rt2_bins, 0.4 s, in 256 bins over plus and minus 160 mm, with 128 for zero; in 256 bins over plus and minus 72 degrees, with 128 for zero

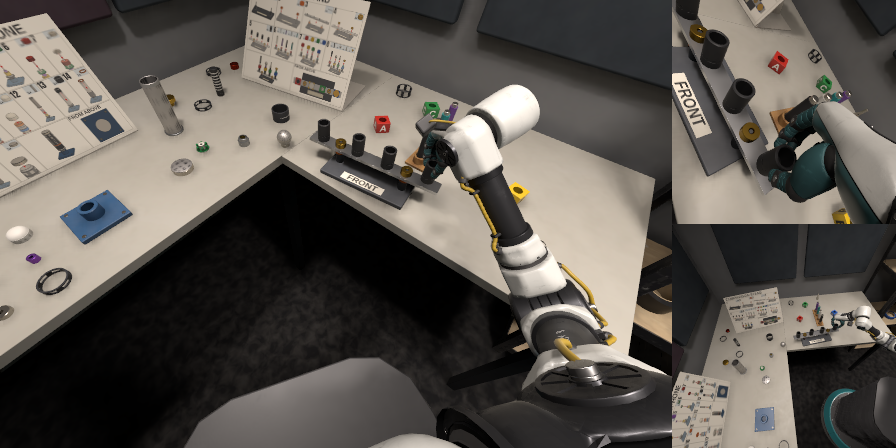R 495 -391 116, 1 0 -100, 96 -27 1, 23, tips 14 26 124, 22 64 125, 6 65 125, -10 43 56, -22 42 51. Base. Head -18 48. Camera 120 -29 542, 55 -20 -81, -31 -95 3

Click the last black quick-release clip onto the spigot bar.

0 128 128 118 128 128 128 234 128 128 128 128 128 128 128 128 128 128 128 128 128 128 128 128 128 128 128 128
